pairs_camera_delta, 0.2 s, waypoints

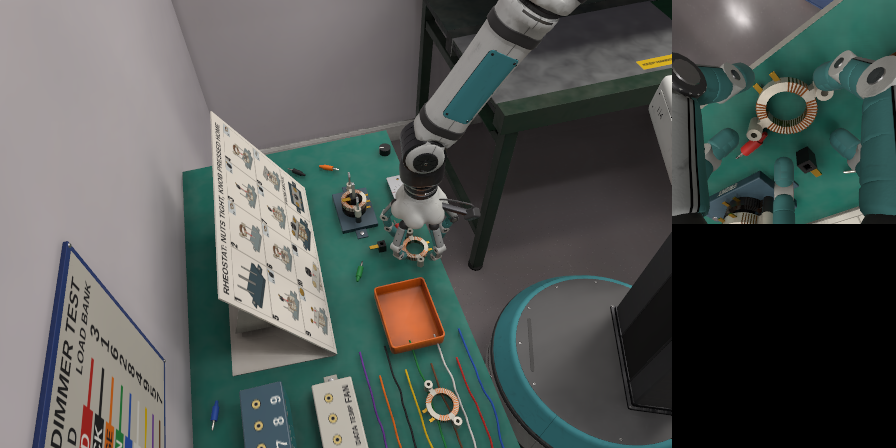R 165 28 1037, 9 62 78, -98 21 -6, 78, tips 0 -47 146, 44 -15 147, 28 39 147, -28 38 147, -45 -14 146. Camera 884, -7 -62 -78

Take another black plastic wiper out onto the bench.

position x=-16 y=-44 z=-40 grip=-29 thumb thumb_x=+0 thumb_y=+17 thumb_z=+0 index index_x=-16 index_y=+6 index_z=+0 middle middle_x=-10 middle_y=-13 middle_z=+0 ring ring_x=+9 ring_y=-12 ring_z=+0 little little_x=+16 little_y=+5 little_z=+0
